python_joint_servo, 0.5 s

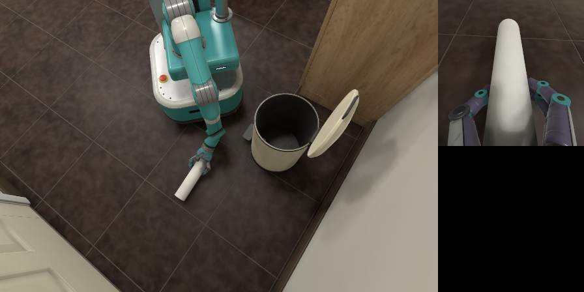R joints -7 105 72 71 -56 96, 494 -85 55, 52 -56 -65, -68 -73 9, 50, tips 0 -35 122, 10 30 123, -10 28 123. Torso joints 61. Camera 825 66 1230, -34 -2 -94, 17 98 -8
arm.servo_j([-0.129, 1.841, 1.263, 1.241, -0.983, 1.677])
arm.gripper.move(0.050)
arm.move_thumb(0.000, -0.035, 0.122)
arm.move_index(0.010, 0.030, 0.123)
arm.move_middle(-0.010, 0.028, 0.123)
torso.move(0.061)

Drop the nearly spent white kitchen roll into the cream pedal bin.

arm.servo_j([-0.222, 1.553, 1.587, 1.345, -1.014, 1.357])
arm.gripper.move(0.031)
arm.move_thumb(0.000, -0.021, 0.120)
arm.move_index(0.010, 0.018, 0.121)
arm.move_middle(-0.010, 0.017, 0.121)
